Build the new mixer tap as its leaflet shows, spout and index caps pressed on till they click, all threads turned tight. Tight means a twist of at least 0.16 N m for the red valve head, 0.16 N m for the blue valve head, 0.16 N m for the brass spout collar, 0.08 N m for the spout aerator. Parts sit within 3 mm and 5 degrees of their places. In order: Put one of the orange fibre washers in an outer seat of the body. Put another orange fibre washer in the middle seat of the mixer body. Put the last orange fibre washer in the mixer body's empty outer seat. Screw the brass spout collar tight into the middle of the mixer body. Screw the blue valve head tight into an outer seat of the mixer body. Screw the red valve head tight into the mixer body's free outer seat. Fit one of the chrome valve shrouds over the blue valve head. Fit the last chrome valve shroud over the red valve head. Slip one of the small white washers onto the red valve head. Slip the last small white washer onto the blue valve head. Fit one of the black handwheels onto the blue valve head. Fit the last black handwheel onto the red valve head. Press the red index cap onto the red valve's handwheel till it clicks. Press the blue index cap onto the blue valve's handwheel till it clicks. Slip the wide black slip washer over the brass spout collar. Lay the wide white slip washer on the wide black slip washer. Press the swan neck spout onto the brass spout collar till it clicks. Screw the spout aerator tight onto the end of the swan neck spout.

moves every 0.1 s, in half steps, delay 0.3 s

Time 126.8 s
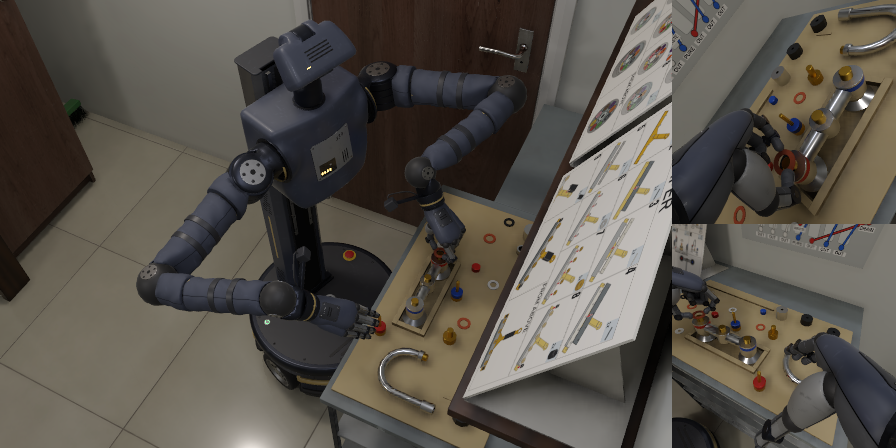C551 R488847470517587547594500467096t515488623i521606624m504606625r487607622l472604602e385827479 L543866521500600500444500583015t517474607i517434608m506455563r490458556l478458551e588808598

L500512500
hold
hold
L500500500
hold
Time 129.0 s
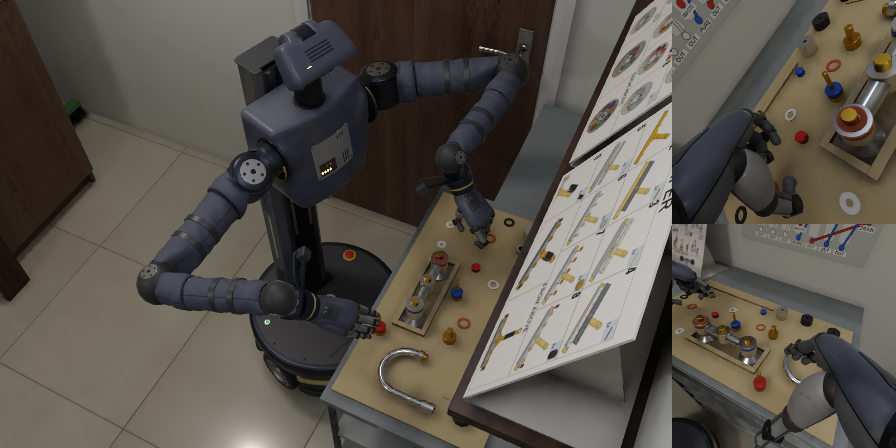C551 R489847470517587547594500467096t515488623i521606624m504606625r487607622l472604602e385827479 L569872540500600500444500583027t517482607i516424608m506457574r490460566l478460558e593813629

L527514518
hold
L500500500
hold
L500502500
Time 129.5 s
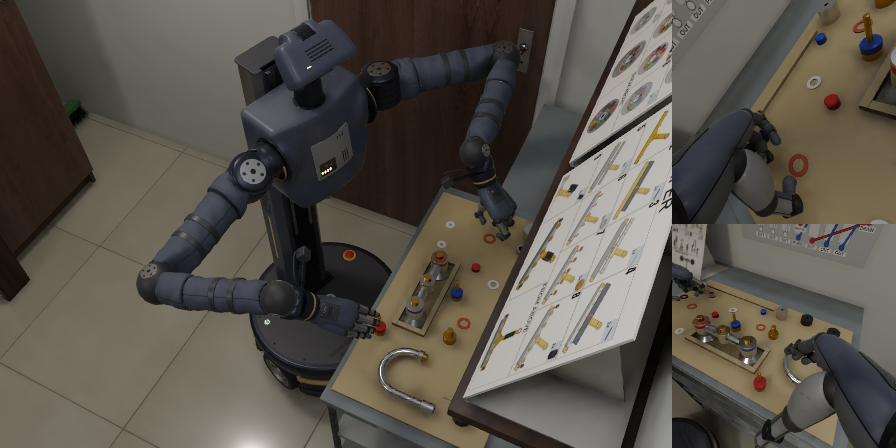C551 R488847470517587547594500467096t515488623i521606624m504606625r487607622l472604602e384827479 L578877547500600500444500583027t517482607i516424608m506457574r490460566l479461559e592816643

L499520499500502500500
L499538499
L500540500
L500534500
L500520500
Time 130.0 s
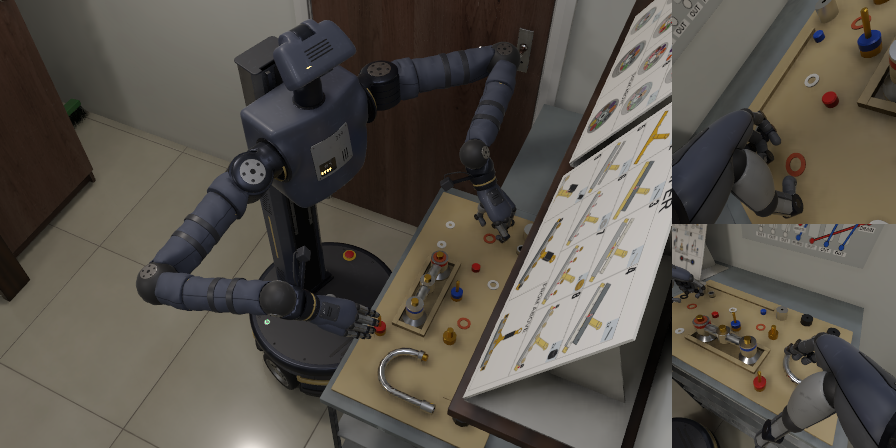C551 R488847470517587547594500467096t515488623i521606624m504606625r487607622l472604602e384827479 L578881547500600500445500583027t517482607i516424608m506457574r490460566l479461559e592818642

hold
hold
Lt500495499i500504500
Li500505500
hold
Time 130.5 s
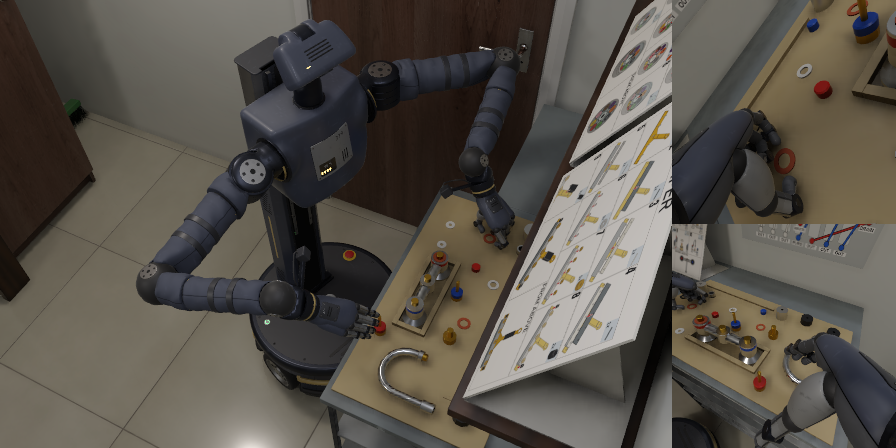C551 R488847470517587547594500467096t515488623i521606624m504606625r487607622l472604602e384827479 L578886547500600500445500583027t517482607i516425608m506457574r490460566l479461559e592820642

Lt500498500i500505500
Li500505500
hold
Lt500504500i501505500
Li501505500
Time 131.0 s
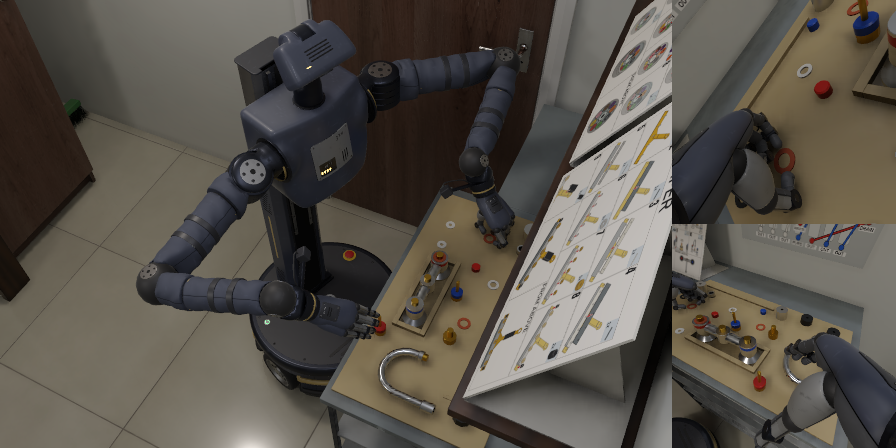C551 R488847470517587547594500467096t515488623i521606624m504606625r487607622l472604602e384827479 L578886547500600500445500583018t517477606i517431608m506457574r490460566l479461559e592820642

hold
Li500505500
Li500505500
hold
Li501505500
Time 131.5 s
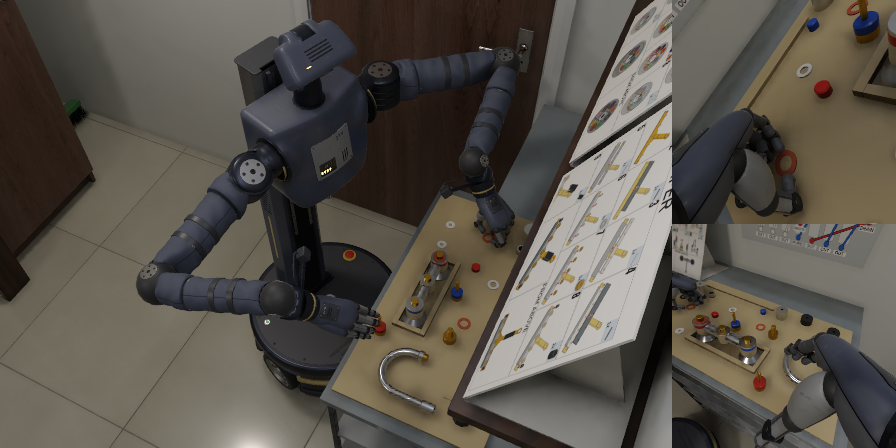C551 R488847470517587547594500467096t515488623i521606624m504606625r487607622l472604602e384827479 L578886547500600500445500583019t516481606i518437607m506457574r490460566l479461559e592820642

Li501505500
Lt500499500i500501500
Lt500496499i500502498m500500499r500500499l500500499
Lt500493499i501504497m500500497r500500497l500500497
Lt500493498i501506496l501500497
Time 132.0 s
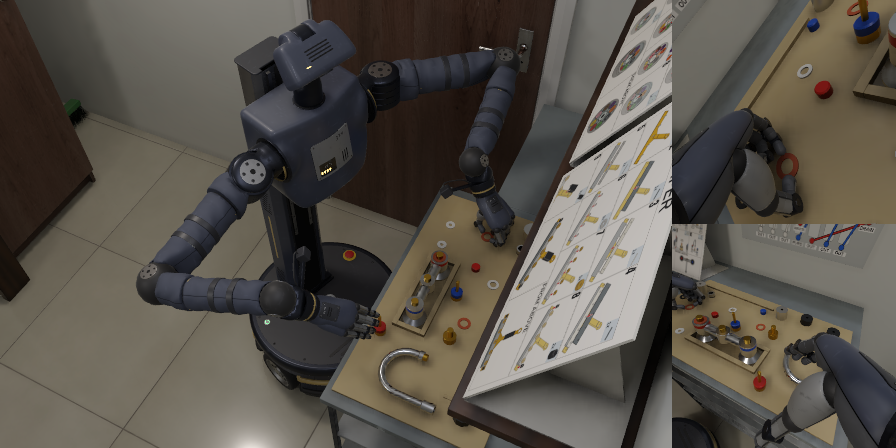C551 R488847470517587547594500467096t515488623i521606624m504606625r487607622l472604602e384827479 L578885547500600500445500583018t517481607i519441608m506457574r490460566l479461559e592820642

Lm500500497r500500497
L501496499t500496498i501508496m500500497r500500497l501499498
L501490499m500500497l500500498
hold
L500496500m500500497r500500497l500500498
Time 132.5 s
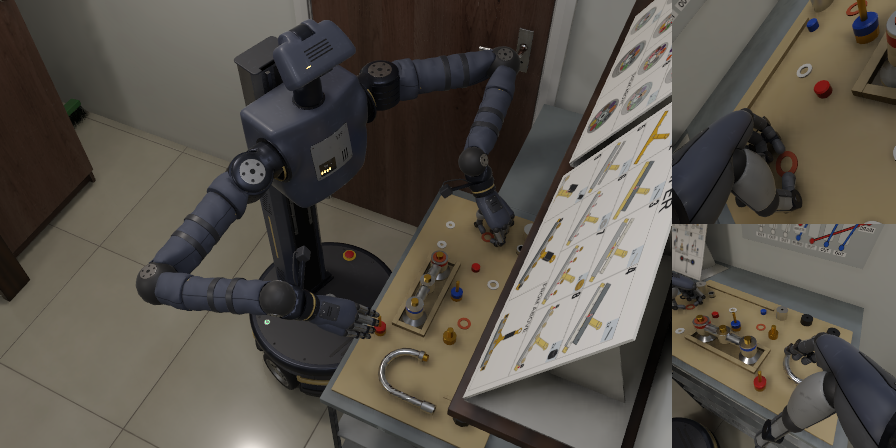C551 R488847470517587547594500467096t515488623i521606624m504606625r487607622l472604602e384827479 L578885547500600500445500583016t517478608i518438609m506457570r490460562l479461556e592820642

hold
hold
L494476495t499497497m500500497r499499498l500499498e500482494
L485454487
L467442468
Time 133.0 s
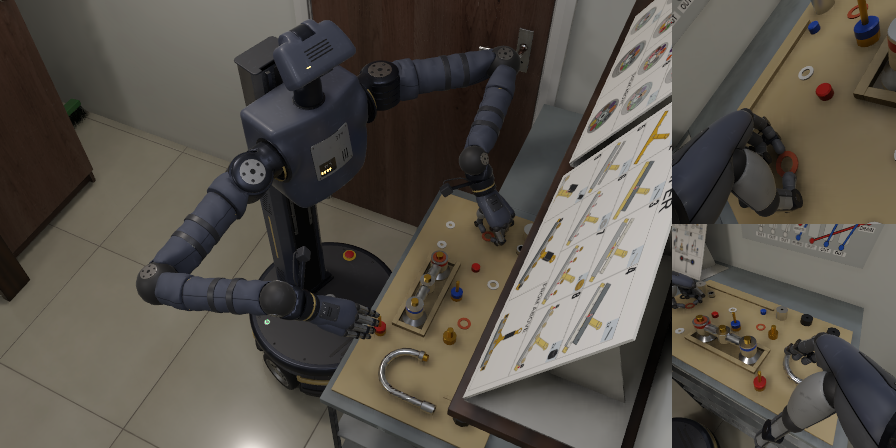C551 R489847470517587547594500467096t515488623i521606624m504606625r487607622l472604602e384827479 L578884547500600500445500583016t518478608i518438609m506457566r491460559l479460553e592820642

L446442450t498497497m500499498r500499499l500499499
L434446436e504468405
L426456432e498466394
L423462430m500499500r500499499e490472390
L422468428e482476388
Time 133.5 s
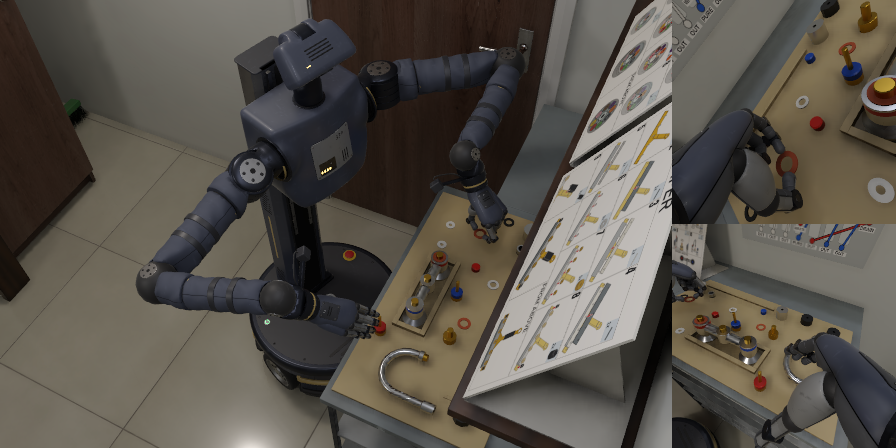C551 R489847470517587547594500467096t515488623i521606624m504606625r487607622l472604602e384827479 L567870536500600500445500583016t517478607i518438609m506456563r490459557l478459551e593812628

L422476426e473478388
L422480426
L425488431
L432498438
L450512453
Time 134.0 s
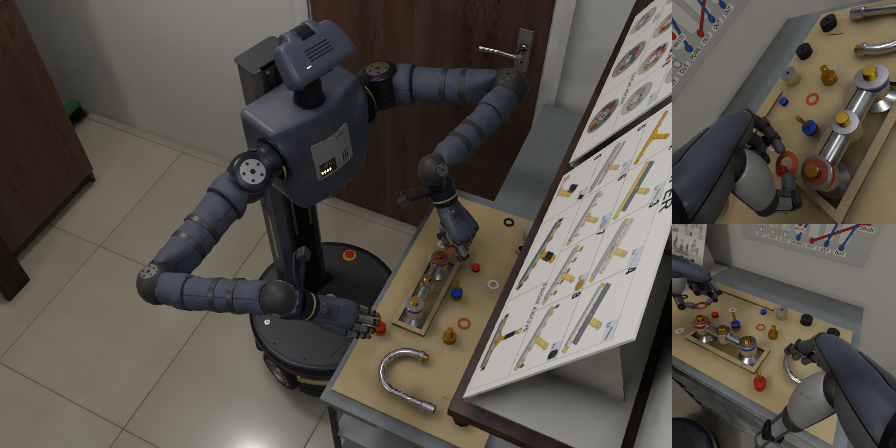C551 R489847470517587547594500467096t515488623i521606624m504606625r487607622l472604602e385827479 L546862517500600500445500583017t517478607i518438609m506455563r490458556l478459551e587806597

L467520471e476508458
L487516488e489500482
L497506497e497502495
Le501502501
hold
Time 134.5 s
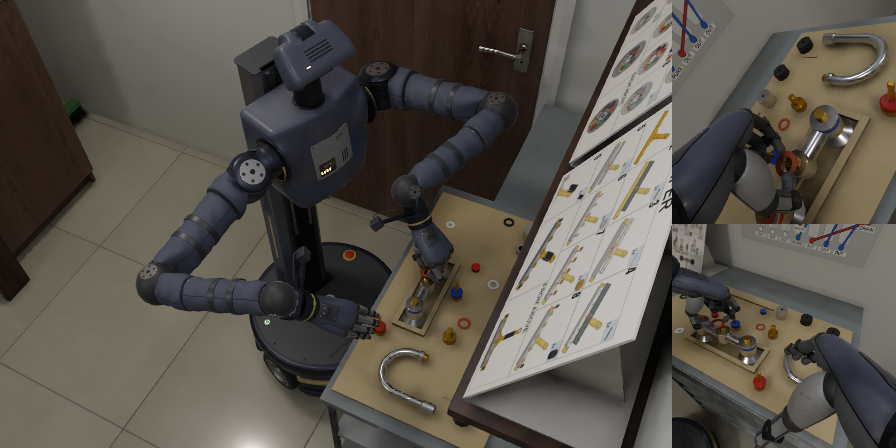C551 R488847470517587547594500467096t515488623i521606624m504606625r487607622l472604602e384827479 L534865505500600500445500583017t517478607i518438609m506455563r490458556l478459551e580806582

hold
L504502496
L508504491
L505506494
L501508499
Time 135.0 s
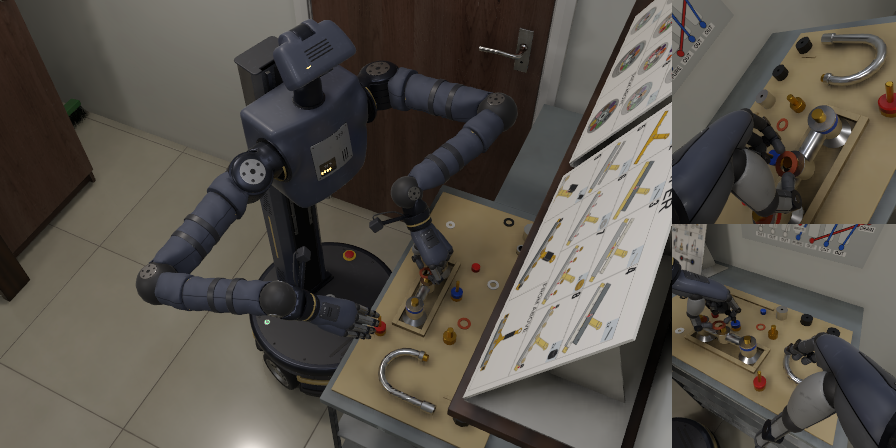C551 R488847470517587547594500467096t515488623i521606624m504606625r487607622l472604602e384827479 L535865505500600500445500583017t517478607i518438609m506455563r490458556l478459551e580807582

L500514500
L500518500
L501516501
L500512500
L500506500
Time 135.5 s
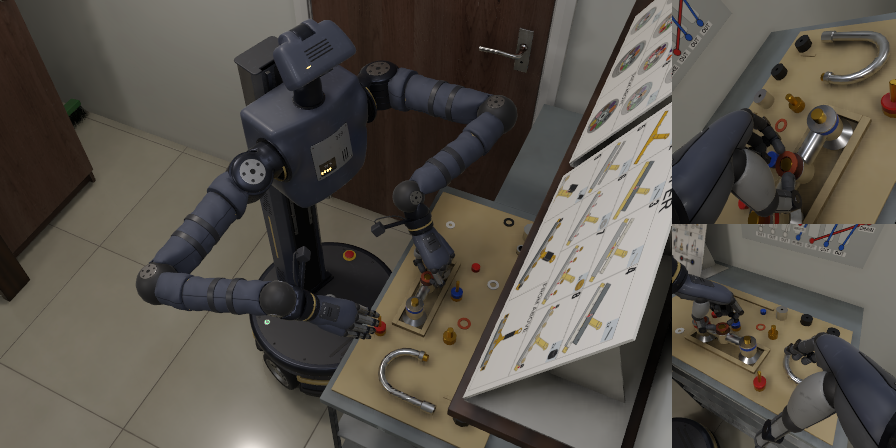C551 R488847470517587547594500467096t515488623i521606624m504606625r487607622l472604602e384827479 L535868504500600500445500583017t517478607i518438609m506455563r490458556l478459551e580809581

hold
hold
R485508487500502500500 Lt499498499i501504498
R470518474500506500500 L500498500500498500500t501500500i500501500
R464522468500506500500 Lt500502500i500498500
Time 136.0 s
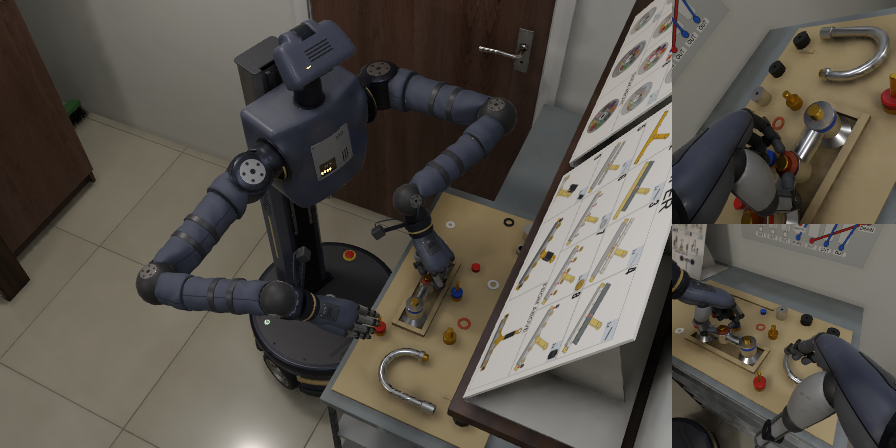C551 R488847470517587547594500467096t515488623i521606624m504606625r487607622l472604602e384827479 L535870504500600500445500583017t517478607i518438609m506455563r490458556l478459551e580810581

R467520471500506500500 L500498500500498500500t499503500i499497500
R482512481 L501498501500498500500t499505500i499494500m500500501r500500501
L503494500500498500500t499502500i499492499m500501505r500502503l501502503
L505476494t500505501i499489499m500502507r500502506l500502505
L516462482t500501500i499492499m500502508r500501504l500501504
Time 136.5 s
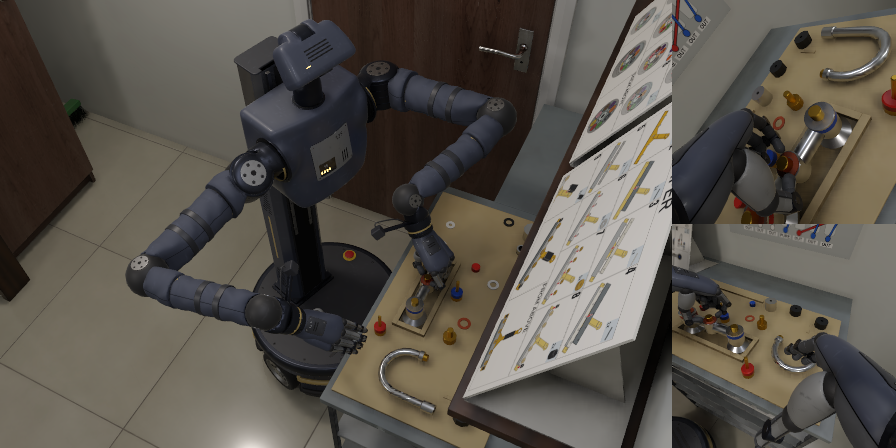C551 R481851463519587546593500462096t515488623i521606624m504606625r487607622l472604602e379823483 L535869504500600500443500582021t516481607i517435609m506455563r490458556l478459551e580810581

L541474456t500499499m500500506r500500503l500500502e499486501
L567498431500502500500m500500504r500500502l500500502e497504495
L574528422e495524488
L569548428500502500500r500500502e492534482
L547558450m500500501r500500502l501500502e490536481
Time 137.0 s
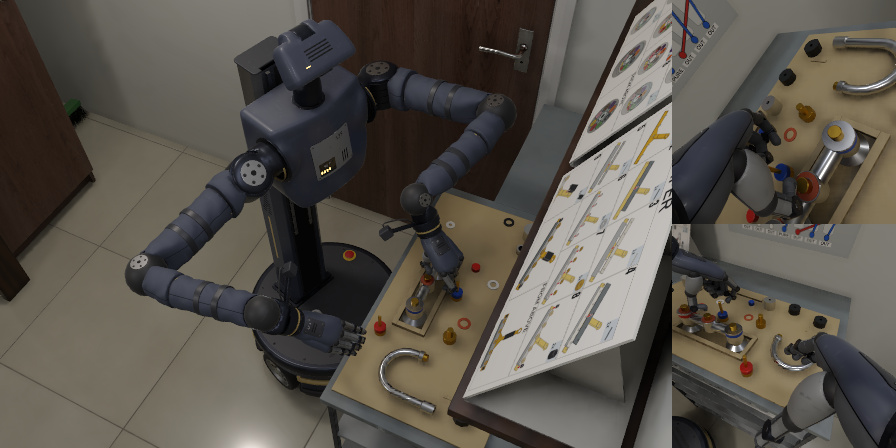C551 R481851463519587546593500463096t515488623i521606624m504606625r487607622l472604602e379824483 L544864495500600500443500582027t516483607i516425608m506457573r490460562l478460556e579808580

L527556473r500500502
L511536491r500500502
L503512497l500500501
hold
hold
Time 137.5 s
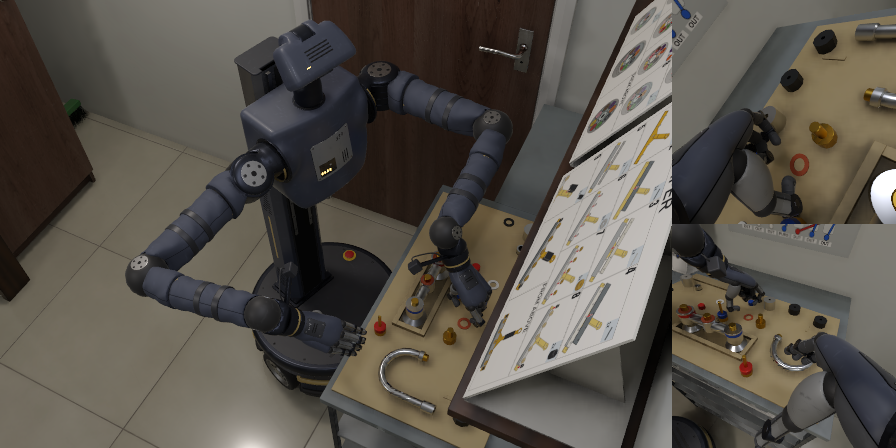C551 R481851463519587546593500463096t515488623i521606624m504606625r487607622l472604602e379824483 L555877483500600501444499583026t516482606i516425608m506457574r490460565l479461559e577816576

L499520501
L499540501
L500544500
L501536499497500500500
L500520500
L500506503500500500500
